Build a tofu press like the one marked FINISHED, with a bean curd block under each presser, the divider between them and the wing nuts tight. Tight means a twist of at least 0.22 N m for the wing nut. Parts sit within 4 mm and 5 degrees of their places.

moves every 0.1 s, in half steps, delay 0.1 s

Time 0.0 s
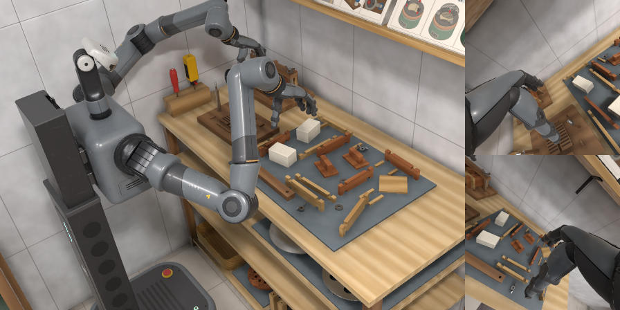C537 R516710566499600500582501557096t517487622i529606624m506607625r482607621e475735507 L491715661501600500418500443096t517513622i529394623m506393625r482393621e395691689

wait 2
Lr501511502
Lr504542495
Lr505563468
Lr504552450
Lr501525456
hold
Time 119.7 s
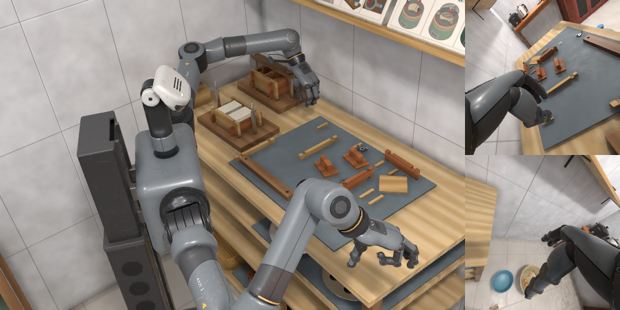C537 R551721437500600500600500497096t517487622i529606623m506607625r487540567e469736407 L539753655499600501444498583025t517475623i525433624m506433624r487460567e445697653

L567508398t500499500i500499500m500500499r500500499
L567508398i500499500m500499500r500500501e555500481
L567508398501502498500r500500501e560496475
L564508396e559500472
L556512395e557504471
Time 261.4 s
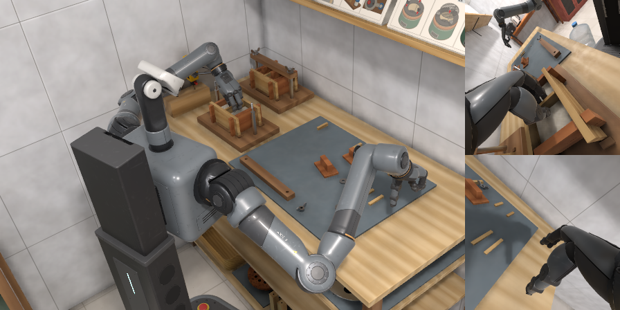C537 R593762532499600500578501562090t516492623i528597626m506601625r487541567e519757461 L469766683514599507446502584015t517469623i525437624m506438625r486457556e384734649

L500498500i500502500
L500492500i500502500
L500484500r500501502
L498476499i500499500r500502506
L500472500r500503507
L500472500i500498501r500502506
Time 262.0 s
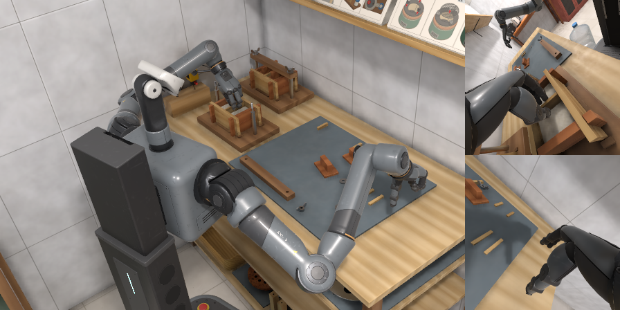C537 R593762532499600500578501562090t516492623i528597626m506601625r487541567e519757461 L469763683514599507446502584014t517469623i525439624m506438625r487458559e384732649

L500480500r500500504
L500488500r500500503
L500494500
hold
hold
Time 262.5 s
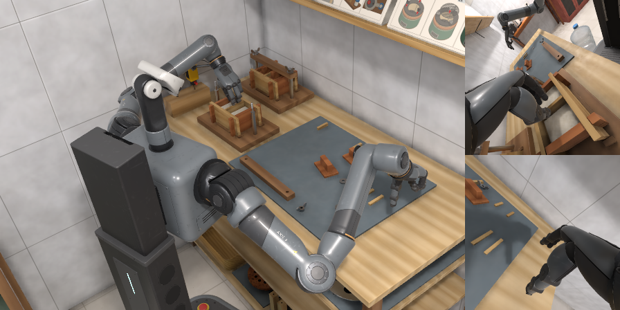C537 R593762532499600500578501562090t516492623i528597626m506601625r487541567e519757461 L469758683514599507446502584015t517469623i525437625m506438625r487460566e385731650

L512496496500496500500t500502500i500497500m500497500
L527492492499490502500t500508500i501492500m500492500
L550484484497484501500t500507500
L572476477497476501500
L592472470497468501500e547488502
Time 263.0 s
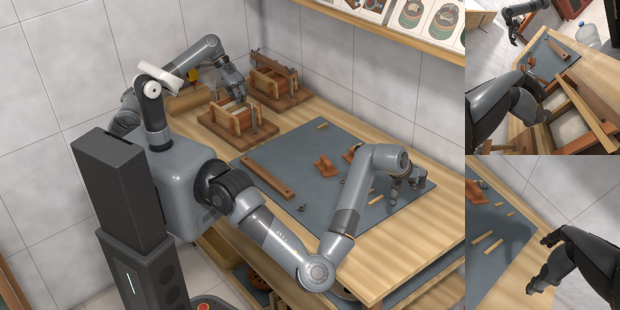C537 R592762532499600500578501562090t516492623i528597626m506601625r487541567e519757461 L475756681513599507440503580027t517475623i526431625m506431625r487460566e388730650

L605470465497462501500e552486500
L604472456497460501500e555488498
L600478446497462501500e547490495
L594486433496464500500
L590494422496464500500
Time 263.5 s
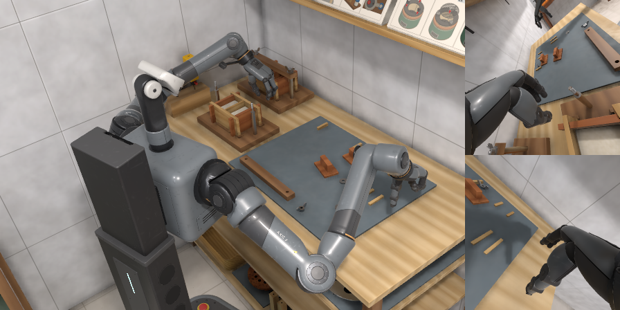C537 R593762532499600500578501562090t516492623i528597626m506601625r487541567e519757461 L502749671508599507417503555031t517477623i526429625m506430625r487460566e402727650

L587498414498462499500
L586500410498462499500
L583502408497464501500
L576506408497466501500
L569512405496464498500
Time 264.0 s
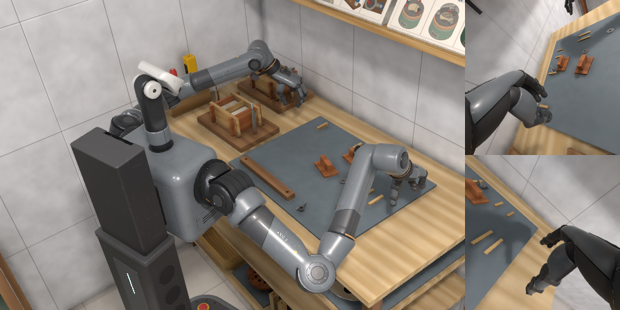C537 R593762532499600500578501562090t516492623i528597626m506601625r487541567e519757461 L526748648504600505403503524031t517477623i526429625m506430625r487460566e416727646

L558520400496464498500e549504475
L545528395497466501500
L535534393497468501500
L530542394497468501500
L527544401497470501500
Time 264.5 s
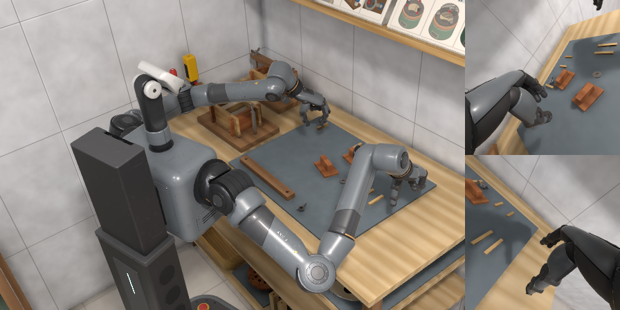C537 R593762532499600500578501562090t516492623i528597626m506601625r487541567e519757461 L541755621502600503400502491031t517477623i526429625m506430625r487460566e431729638

L522542420498476499500
L514538443498482499500
L506530468498490499500
L501520487
L499510497
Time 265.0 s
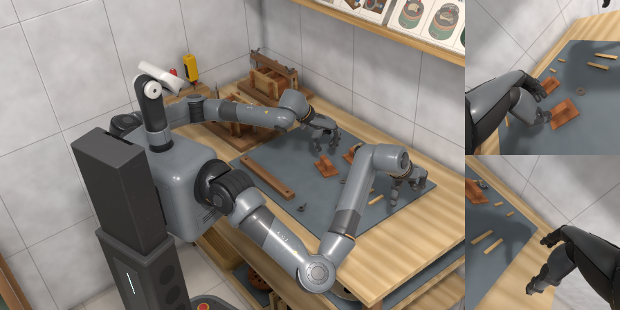C537 R593762532499600500578501562090t516492623i528597626m506601625r487541567e519757461 L547765602501600501404501471031t517477623i526429625m506430625r487460566e440734630

L501504498500500500500
hold
hold
hold
L497508501
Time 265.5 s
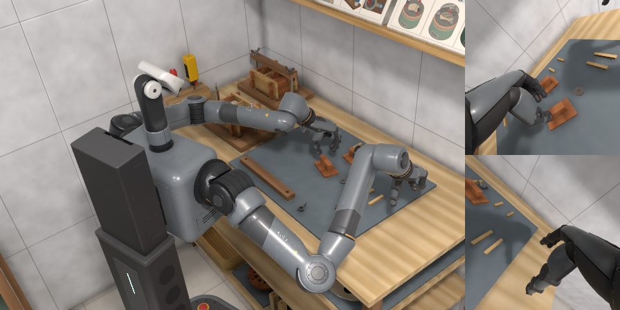C537 R593762532499600500578501562090t516492623i528597626m506601625r487541567e519757461 L547767601501600501404501471031t517477623i526429625m506430625r487460566e440734629

L497518501
L500530500
L500540500500498500500e496512498
L498544499e496514498
L498540499e494518498
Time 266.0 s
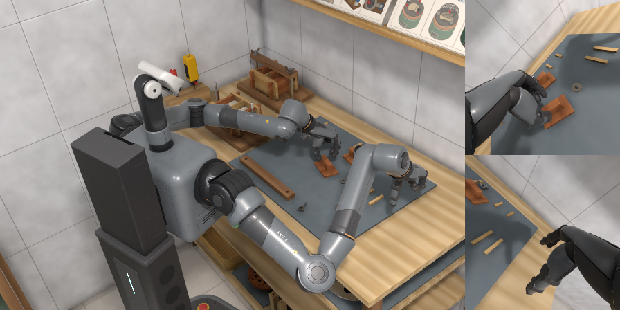C537 R593762532499600500578501562090t516492623i528597626m506601625r487541567e519757461 L547774602501600501405501470031t517477623i526429625m506430625r487460566e440737629

L500526500501500498500e496512498
L500514500
hold
L500502500
L500500500t500497500i500504500m500503500
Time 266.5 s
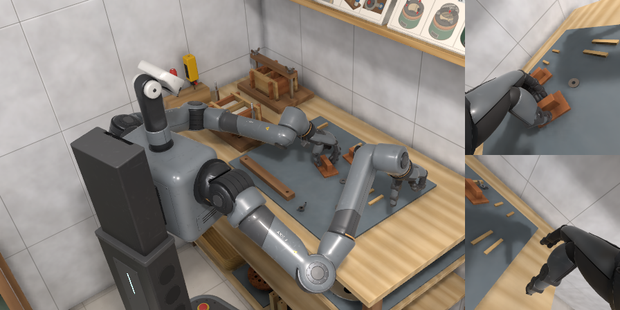C537 R593762532499600500578501562090t516492623i528597626m506601625r487541567e519757461 L547779601501600501405502470031t517477623i526429625m506430625r487460566e439740629

Lt500495500i499506500m500505500
Li499506500m500505500
Lt500496500i499506500m500505500
Lt500497500i499506500m500505500
Lt500496500i499506500m500505500
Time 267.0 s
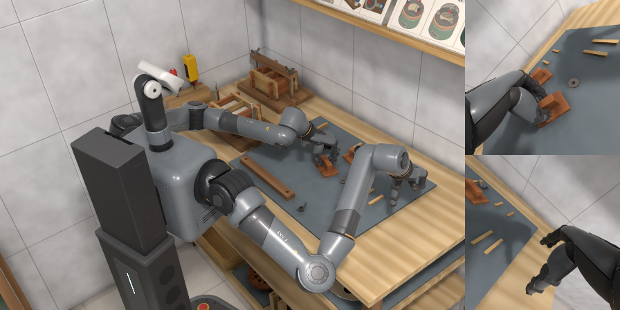C537 R593762532499600500578501562090t516492623i528597626m506601625r487541567e519757461 L547780601501600501405502470018t517471623i525437625m506436625r487460566e439740629

Lt500496500i499507499m500505500
Lt500499500i500503499m500501500
Lt501492498i500505498m500503498r500500499
Lt502484495i499508497m500506497r500500497
Lt502479493i499510496m500508496
L500494500r500500497
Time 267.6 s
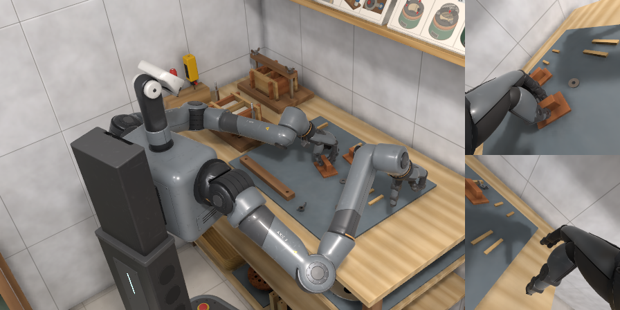C537 R593762532499600500578501562090t516492623i528597626m506601625r487541567e519757461 L547780601501600501405502470014t516470624i525440625m506439624r487460565e439740629

L500486500i499512496m500509496r500500497
L500476500t503481494
L498470499r500500497
L498472499
L500476500r500499497
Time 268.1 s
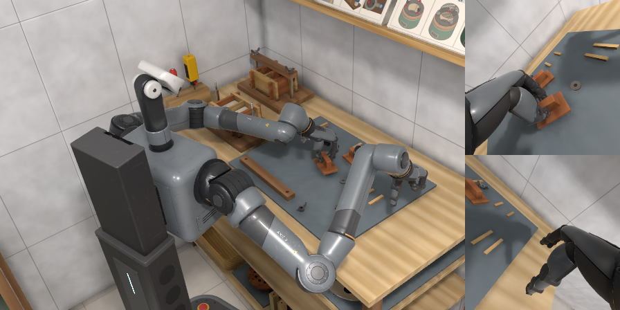C537 R593762532499600500578501562090t516492623i528597626m506601625r487541567e519757461 L547775601501600501405502470013t516469623i525441625m506440624r487460561e439738629

hold
L500496500
Lr500499499
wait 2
L495488507500502500500r500499499
L488474513500506500500
